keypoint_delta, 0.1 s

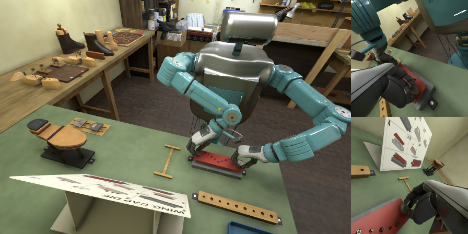R 128 564 413, -1 100 1, -98 -1 -19, 4, tips 4 42 120, 24 62 125, 6 61 124. L 303 563 357, -1 100 -1, 88 0 -48, 8, tips 7 -36 122, 25 -66 127, 5 -53 122. Base. Camera 1478, 4 66 75, 100 -6 0

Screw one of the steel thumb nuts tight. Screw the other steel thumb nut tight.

R504497497529500504477500494t510479505i500507501m499507501 L502499505507500501499500506t501502500i500498499m500497500 B500500500
